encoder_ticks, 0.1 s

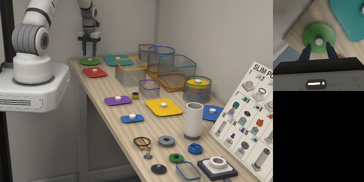R joints -76 45 94 0 41 1, 199 562 51, 0 -1 -100, 96 -26 0, 44. Torso joints 564. Base. Camera 490 -1417 671, -1 92 -38, 100 3 4
1183,2561,3119,2047,2517,2063,44,564,0,0,2048

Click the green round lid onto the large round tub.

1184,2567,3120,2050,2507,2060,44,564,0,0,2048
